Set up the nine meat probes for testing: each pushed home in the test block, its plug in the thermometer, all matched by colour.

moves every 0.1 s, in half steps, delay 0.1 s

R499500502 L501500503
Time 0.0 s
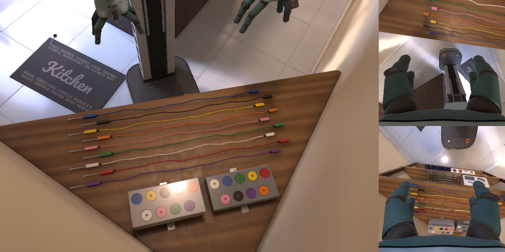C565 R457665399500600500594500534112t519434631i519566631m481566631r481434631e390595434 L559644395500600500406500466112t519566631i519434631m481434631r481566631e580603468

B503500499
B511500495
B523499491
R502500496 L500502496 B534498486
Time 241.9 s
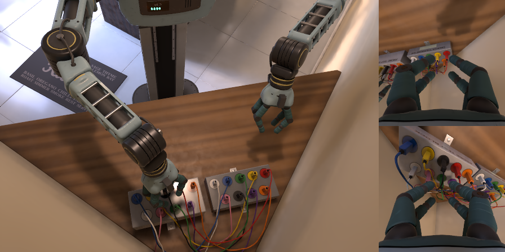C565 R497688285521594474577500563026t519479631i519521631m481521631r481479631e436639357 L569685334498588453600500496025t519521631i519480631m481479631r481521631e613635424

R480476597479522485500
R483492610475526483500e386480528
R485498611476524481500
R488502599478522482500
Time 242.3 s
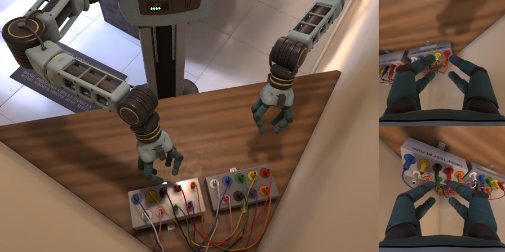C565 R494683300524588459585502553026t519479631i519521631m481521631r481479631e417635360 L569685334498588453600500496025t519521631i519480631m481479631r481521631e613635424

R490504587480518486500
R495502569486514488500
R496502554488512492500
R496500534
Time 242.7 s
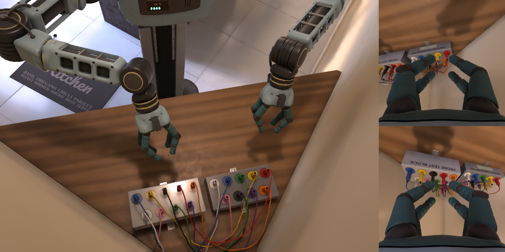C565 R493683313526580446590500544026t519479631i519521631m481521631r481479631e406634364 L569685334498588453600500496025t519521631i519480631m481479631r481521631e613635424

R498500517497504496500
R499500506
hold
hold
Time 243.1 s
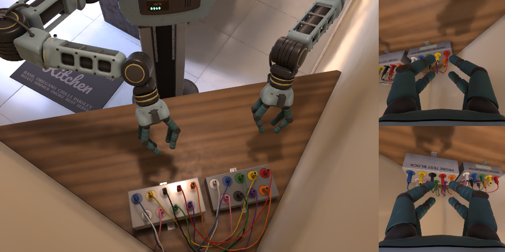C565 R493684316526579444591499541026t519479631i519521631m481521631r481479631e404634365 L569685334498588453600500496025t519521631i519480631m481479631r481521631e613635424

hold
hold
hold
hold
R500500500
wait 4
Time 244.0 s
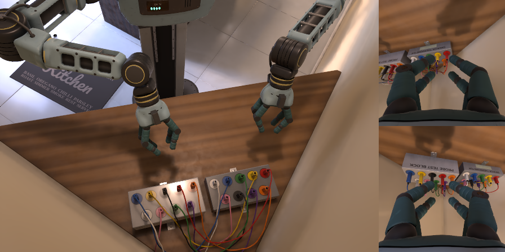C565 R493684316526579444591499541026t519479631i519521631m481521631r481479631e404635365 L569685334498588453600500496025t519521631i519480631m481479631r481521631e613635424

hold
hold
hold
hold
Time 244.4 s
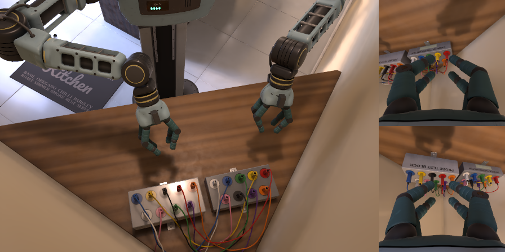C565 R493684316526579444591499541026t519479631i519521631m481521631r481479631e404635365 L569685334498588453600500496025t519521631i519480631m481479631r481521631e613635424

hold
hold
hold
hold
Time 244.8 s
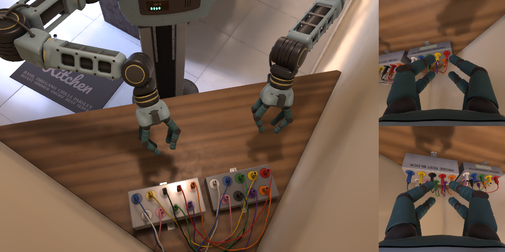C565 R493684316526579444591499541026t519479631i519521631m481521631r481479631e404635365 L569685334498588453600500496025t519521631i519480631m481479631r481521631e613635424

done
